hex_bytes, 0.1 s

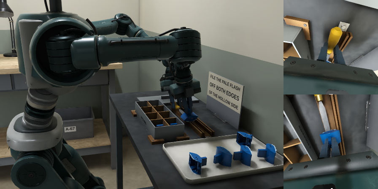R 193 390 1031, 20 98 9, 95 -21 24, 7. L 163 418 1162, 15 93 -35, 97 -6 25, 18. Base. Camera 451, 0 30 95, 100 -1 0

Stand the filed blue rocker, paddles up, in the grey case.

8A182380F7F681A80BFFF800800800800800800FFF800800800
